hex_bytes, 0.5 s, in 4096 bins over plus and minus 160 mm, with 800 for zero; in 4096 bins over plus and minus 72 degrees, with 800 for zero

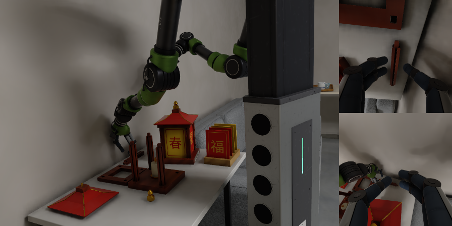R -83 82 1460, -76 64 7, 9 0 100, 13, tips 0 -16 145, 12 14 146, -12 14 146. L -246 429 1340, 10 98 18, -89 0 46, 29, tips 0 24 145, 12 -23 146, -12 -23 146. Base. Camera 1299, -2 19 98, 100 8 0

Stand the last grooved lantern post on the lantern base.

800800800800800800E538008008008008008008008008008647FF9D6800800800C9680080F8048008207FA80080180C800800800
